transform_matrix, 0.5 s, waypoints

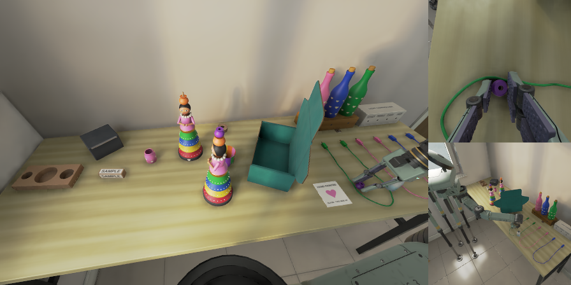R 688 -393 25, -7 46 -89, 90 40 14, 23. Base. Camera 236 20 547, 70 17 -69, 24 -97 0
matrix: -0.424 0.903 -0.066 0.688 0.790 0.404 0.461 -0.393 0.443 0.143 -0.885 0.025; gripper: 0.023
base: 0.000 0.000 0.000

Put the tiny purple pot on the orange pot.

matrix: -0.417 0.907 -0.062 0.688 0.794 0.396 0.462 -0.389 0.443 0.143 -0.885 0.077; gripper: 0.013
